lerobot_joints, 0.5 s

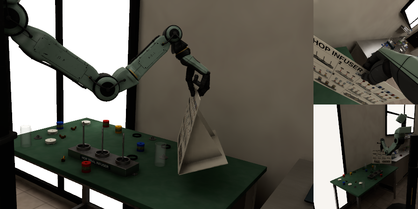R joints 54 49 86 -14 -102 18, 470 -596 397, -1 5 -100, 18 -98 -5, 0, tips 19 49 148, 31 65 149, 8 66 149, -13 51 67. Torso joints 766. Base. Camera -914 -798 660, 94 25 -23, 27 -96 5
{"j1.pos": 54.4, "j2.pos": 48.6, "j3.pos": 86.0, "j4.pos": -14.0, "j5.pos": -102.4, "j6.pos": 18.2, "grip.pos": 0, "thumb_x.pos": 19.2, "thumb_y.pos": 48.9, "thumb_z.pos": 148.1, "index_x.pos": 30.5, "index_y.pos": 64.9, "index_z.pos": 149.4, "middle_x.pos": 8.0, "middle_y.pos": 65.9, "middle_z.pos": 149.2, "ring_x.pos": -13.3, "ring_y.pos": 51.5, "ring_z.pos": 67.3, "t1.pos": 766.3, "forward.pos": 0.0, "left.pos": 0.0, "turn_left.pos": 0.0}

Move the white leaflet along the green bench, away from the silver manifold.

{"j1.pos": 62.1, "j2.pos": 38.6, "j3.pos": 95.1, "j4.pos": -9.9, "j5.pos": -100.6, "j6.pos": 12.7, "grip.pos": 0, "thumb_x.pos": 21.6, "thumb_y.pos": 72.0, "thumb_z.pos": 138.2, "index_x.pos": 28.3, "index_y.pos": 54.6, "index_z.pos": 145.3, "middle_x.pos": 7.2, "middle_y.pos": 55.8, "middle_z.pos": 144.2, "ring_x.pos": -13.3, "ring_y.pos": 51.5, "ring_z.pos": 67.2, "t1.pos": 766.4, "forward.pos": 0.0, "left.pos": 0.0, "turn_left.pos": 0.0}
